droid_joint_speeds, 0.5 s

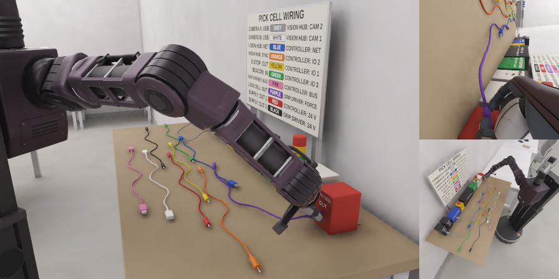R joints 53 106 -109 71 27 45 2, 266 -638 37, 51 -45 -73, 66 75 1, 5, tips 15 25 90, 15 48 92, 5 38 53, -9 36 47, -19 35 43. Torso joints 660. Base. Camera -408 -779 417, 82 48 -30, 50 -87 -2

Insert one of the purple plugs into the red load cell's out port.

[-0.23, 0.01, 0.22, 0.00, -0.22, 0.01, 0.38, 0.90, 0.000, 0.003, 0.000, 0.000, 0.003, 0.000, 0.000, 0.000, 0.000, 0.000, 0.000, 0.000, 0.000, 0.000, 0.000, 0.000, 0.000, 0.000, 0.000]
